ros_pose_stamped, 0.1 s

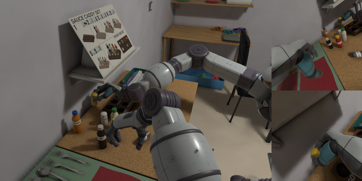R 1052 -38 110, 75 54 -38, 58 -81 1, 30, tips 22 31 153, 30 81 155, 6 81 155. L 698 314 212, 0 0 -100, -100 -1 0, 61, tips 21 -17 153, 30 -99 155, 6 -99 155. Base. Camera 487 792 768, 30 -79 -53, -94 -35 0
right_pose: {position: {x: 1.0522, y: -0.0377, z: 0.1097}, orientation: {x: -0.792, y: -0.256, z: -0.529, w: 0.167}}
right_gripper: {position: 0.0296}
right_thumb: {thumb_x: 0.0218, thumb_y: 0.0313, thumb_z: 0.1532}
right_index: {index_x: 0.0303, index_y: 0.0813, index_z: 0.1545}
right_middle: {middle_x: 0.0063, middle_y: 0.0811, middle_z: 0.1551}
left_pose: {position: {x: 0.6979, y: 0.3138, z: 0.2119}, orientation: {x: 0.710, y: -0.704, z: -0.001, w: 0.002}}
left_gripper: {position: 0.0615}
left_thumb: {thumb_x: 0.0210, thumb_y: -0.0172, thumb_z: 0.1532}
left_index: {index_x: 0.0301, index_y: -0.0989, index_z: 0.1551}
left_middle: {middle_x: 0.0056, middle_y: -0.0993, middle_z: 0.1548}
base: {forward: 0.0000, left: 0.0000, turn_left: 0.000}

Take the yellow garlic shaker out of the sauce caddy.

right_pose: {position: {x: 1.0507, y: -0.0385, z: 0.1190}, orientation: {x: -0.786, y: -0.258, z: -0.535, w: 0.172}}
right_gripper: {position: 0.0148}
right_thumb: {thumb_x: 0.0228, thumb_y: 0.0502, thumb_z: 0.1482}
right_index: {index_x: 0.0299, index_y: 0.0697, index_z: 0.1514}
right_middle: {middle_x: 0.0065, middle_y: 0.0733, middle_z: 0.1526}
left_pose: {position: {x: 0.6978, y: 0.3137, z: 0.2120}, orientation: {x: 0.710, y: -0.704, z: -0.001, w: 0.002}}
left_thumb: {thumb_x: 0.0211, thumb_y: -0.0172, thumb_z: 0.1532}
left_index: {index_x: 0.0300, index_y: -0.0991, index_z: 0.1551}
base: {forward: 0.0000, left: -0.0001, turn_left: 0.000}
